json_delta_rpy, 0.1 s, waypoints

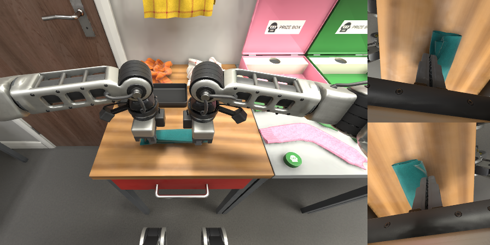R 368 -42 841, 0 1 -100, -100 -1 0, 2. L 374 92 839, 0 0 -100, 100 1 0, 2. Base. Head 0 52. Camera 115 0 1248, 62 0 -79, 0 -100 0

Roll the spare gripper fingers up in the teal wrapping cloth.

{"right": {"position": {"x": -14.0, "y": 0.0, "z": -6.0}, "rotation": {"roll": -0.5, "pitch": 0.2, "yaw": -0.2}, "grip": 0.00}, "left": {"position": {"x": -14.0, "y": 0.0, "z": -6.0}, "rotation": {"roll": 0.1, "pitch": -0.1, "yaw": -0.6}, "grip": 0.00}, "base": {"forward": 0.5, "left": 0.0, "turn_left": 0.0}, "head": {"pan": 0.0, "tilt": 0.4}}
